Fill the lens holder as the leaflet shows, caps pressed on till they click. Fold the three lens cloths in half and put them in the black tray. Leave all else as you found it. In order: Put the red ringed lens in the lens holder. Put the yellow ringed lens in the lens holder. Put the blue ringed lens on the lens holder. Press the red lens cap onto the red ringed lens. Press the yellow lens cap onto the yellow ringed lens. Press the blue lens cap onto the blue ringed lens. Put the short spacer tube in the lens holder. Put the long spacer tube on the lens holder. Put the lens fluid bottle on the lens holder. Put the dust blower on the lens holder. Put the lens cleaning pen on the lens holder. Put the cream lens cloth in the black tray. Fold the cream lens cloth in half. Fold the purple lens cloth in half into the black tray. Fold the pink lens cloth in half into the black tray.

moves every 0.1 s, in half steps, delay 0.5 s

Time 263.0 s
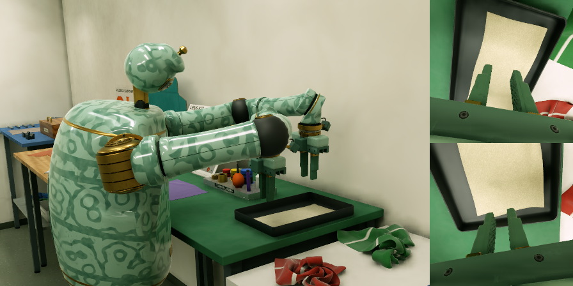C511 R530607590498600504554505416018e526549516 L564598608497600504553505415028e519552662

hold
L498498499
hold
hold
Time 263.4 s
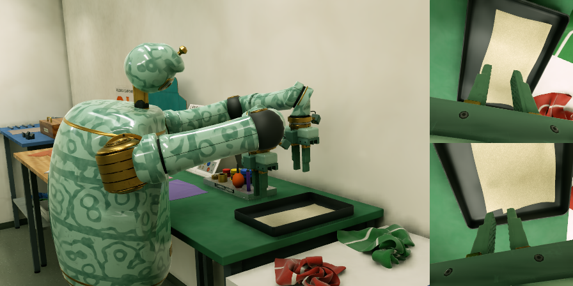C511 R527607594500600501554501416018e525547521 L560594611500600500553500415031e516551667

hold
R494506504500500500497
R490514509500500500491
R485522515e501524513
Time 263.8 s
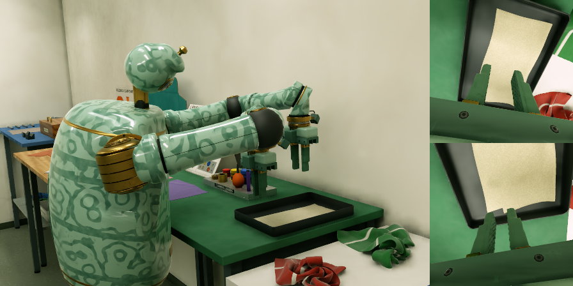C511 R527607594500600500554500416018e525547522 L560594611500600500553500415031e516551667

R481530518500500500492
R481538518
R485540515
R488540512
R490540509
